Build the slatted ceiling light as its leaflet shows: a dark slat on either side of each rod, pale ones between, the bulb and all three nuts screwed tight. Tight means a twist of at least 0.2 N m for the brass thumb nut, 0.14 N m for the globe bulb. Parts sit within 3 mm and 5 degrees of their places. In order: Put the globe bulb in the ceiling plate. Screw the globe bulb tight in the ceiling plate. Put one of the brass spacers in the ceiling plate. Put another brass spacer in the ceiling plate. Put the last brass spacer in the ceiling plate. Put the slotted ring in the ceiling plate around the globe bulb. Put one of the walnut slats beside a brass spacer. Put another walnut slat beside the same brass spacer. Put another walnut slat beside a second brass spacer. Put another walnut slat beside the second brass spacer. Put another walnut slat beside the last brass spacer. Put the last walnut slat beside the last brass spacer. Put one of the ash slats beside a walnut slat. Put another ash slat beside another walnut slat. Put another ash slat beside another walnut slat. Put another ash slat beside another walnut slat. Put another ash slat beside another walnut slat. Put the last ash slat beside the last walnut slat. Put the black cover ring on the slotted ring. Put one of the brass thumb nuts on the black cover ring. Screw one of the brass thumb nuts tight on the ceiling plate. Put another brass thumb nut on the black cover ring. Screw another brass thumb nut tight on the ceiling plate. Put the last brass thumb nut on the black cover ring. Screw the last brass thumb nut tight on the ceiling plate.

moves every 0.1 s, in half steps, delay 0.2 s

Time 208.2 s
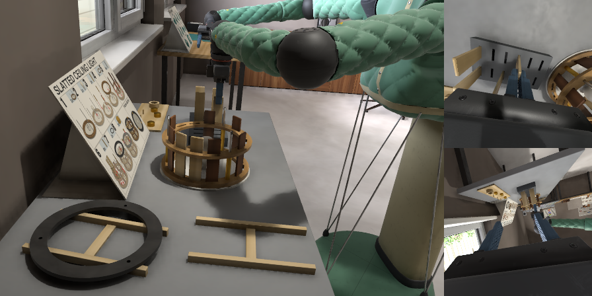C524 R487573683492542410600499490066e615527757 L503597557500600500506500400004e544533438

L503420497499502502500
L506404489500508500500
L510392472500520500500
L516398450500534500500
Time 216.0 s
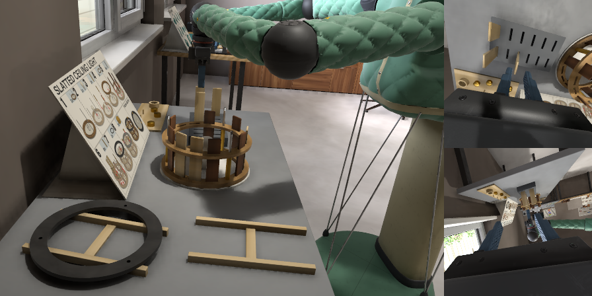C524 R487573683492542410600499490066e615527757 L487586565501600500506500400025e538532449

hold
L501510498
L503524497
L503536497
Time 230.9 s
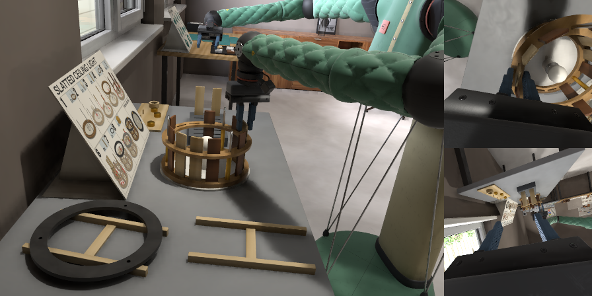C524 R487573683492542410600499490066e615527757 L521597501500600500404500471020e587533393

L494412517500490500500e469466516
L482416543500480500500e445474535
L472430571500468500503e420482556
L463454589500460500500
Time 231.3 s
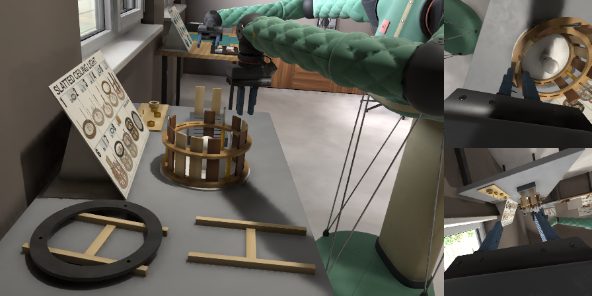C524 R487573683492542410600499490066e615527757 L520584502500600500405500468020e585528394

L461474596500454500505
L459486602500450500500
L459492600500452500500
L458492604502452501500e416504597
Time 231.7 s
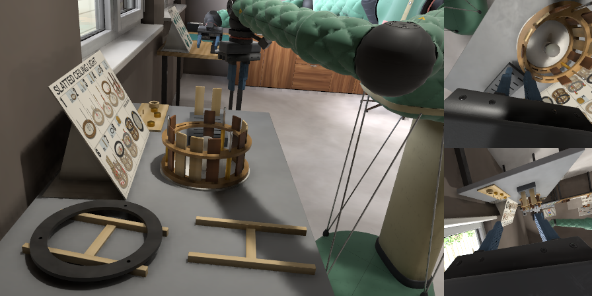C524 R487574683492542410600499490066e615527757 L513573520500600500417500443025e568525407

L458492604501452503500
L458492604499450502500
L460496603500450500500
L459494602502452501500
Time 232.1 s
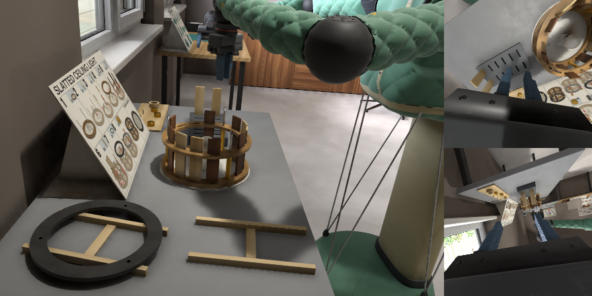C524 R487573683492542410600499490066e615527757 L503572542500600500442500418025e551526425

L459496602501452503500e441502608
L459504602501452503500
L463516595499454502500
L469540578500462500500
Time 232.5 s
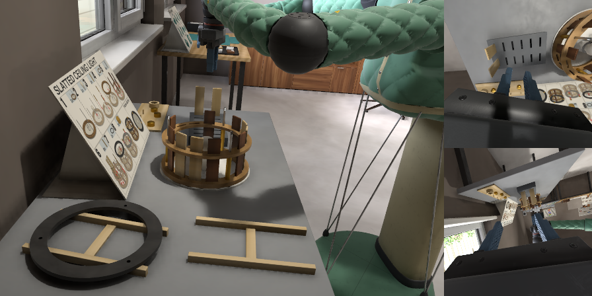C524 R487573683492542410600499490066e615527757 L494572564501600500475500403025e538527446

L476560559502472501500
L486562533501484503500
L496548511501492503500
L501524498
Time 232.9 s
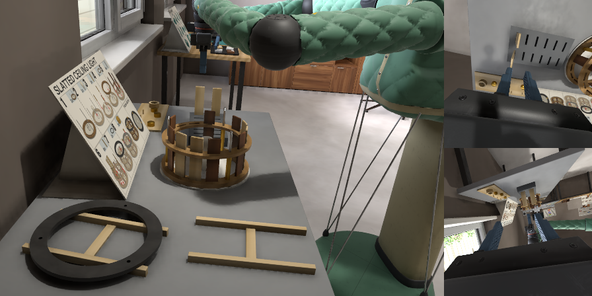C524 R487574683492542410600499490066e615527757 L487579581501600499503499400025e532532463

L503508497
hold
hold
L501510498e498504512
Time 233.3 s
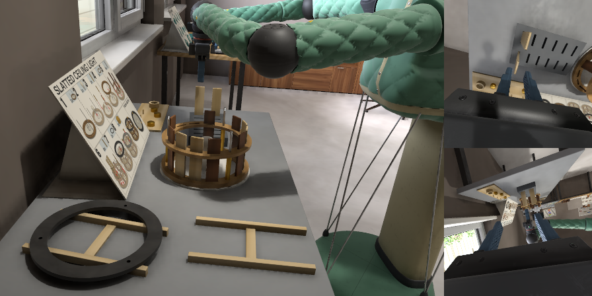C524 R487573683492542410600499490066e615527757 L486586583500600500506500400025e532535465

L501524498
L503536497
L503542497
L503534499
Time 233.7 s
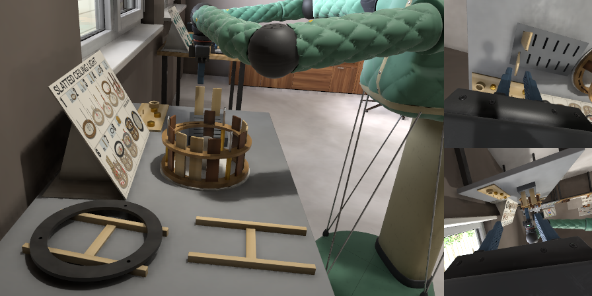C524 R487573683491542410600499490066e615527757 L486589583500600500506500400025e532536465

L503524499
L503512499
hold
hold
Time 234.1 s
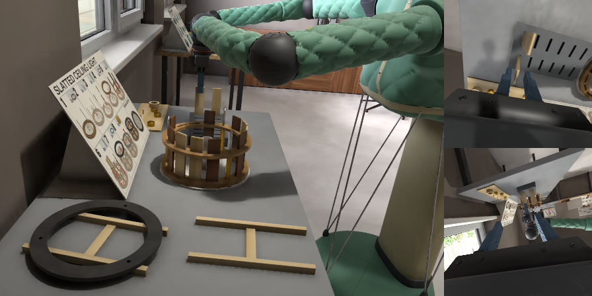C524 R487573683492542410600499490066e615527757 L486596583500600500506500400025e533540466

L503498499500500500475
hold
hold
hold
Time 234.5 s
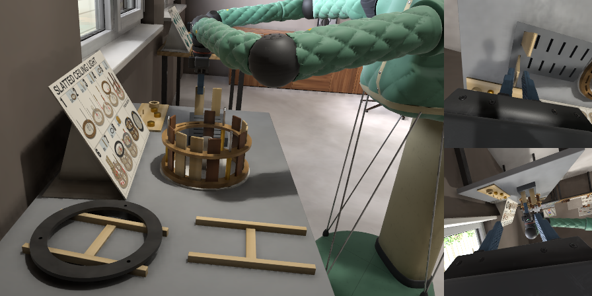C524 R487573683492542410600499490066e615527757 L486597583500600500506500400007e533541466

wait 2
L501476498
L501454496
L503426492e492464505
L501410485500496500500e492454499
